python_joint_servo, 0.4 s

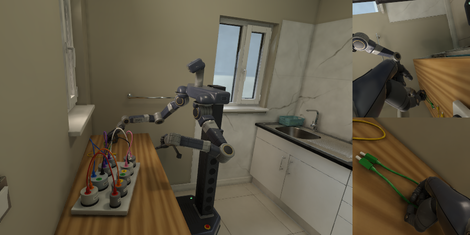R joints 41 50 -61 56 37 -51 8, 652 -312 816, 0 0 -100, 100 -1 0, 1, tips 17 34 106, 18 58 108, 6 43 74, -10 40 66, -21 39 60. L joints 99 51 -93 112 114 -83 -142, 349 173 980, 60 -59 -54, 70 72 0, 25, tips 15 -19 124, 15 -74 125, 6 -43 74, -10 -40 66, -21 -39 59. Torso joints 600. Base. Camera 620 1343 1504, -29 -92 -26, -96 29 6
right.servo_j([0.714, 0.878, -1.060, 0.983, 0.653, -0.882, 0.139])
right.gripper.move(0.001)
right.move_thumb(0.017, 0.034, 0.106)
right.move_index(0.018, 0.058, 0.108)
right.move_middle(0.006, 0.043, 0.074)
right.move_ring(-0.010, 0.040, 0.066)
right.move_little(-0.021, 0.039, 0.060)
left.servo_j([1.723, 0.892, -1.617, 1.961, 1.995, -1.440, -2.474])
left.gripper.move(0.025)
left.move_thumb(0.015, -0.019, 0.124)
left.move_index(0.015, -0.074, 0.125)
left.move_middle(0.006, -0.043, 0.074)
left.move_ring(-0.010, -0.040, 0.066)
left.move_little(-0.021, -0.039, 0.059)
torso.move(0.600)
base.move(0.000, 0.000, 0.000)

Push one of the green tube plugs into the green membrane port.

right.servo_j([0.711, 0.878, -1.060, 0.977, 0.655, -0.881, 0.136])
right.gripper.move(0.000)
right.move_thumb(0.017, 0.040, 0.106)
right.move_index(0.019, 0.050, 0.108)
right.move_ring(-0.010, 0.040, 0.067)
right.move_little(-0.021, 0.039, 0.059)
left.gripper.move(0.024)
left.move_ring(-0.010, -0.040, 0.067)
left.move_little(-0.021, -0.040, 0.059)
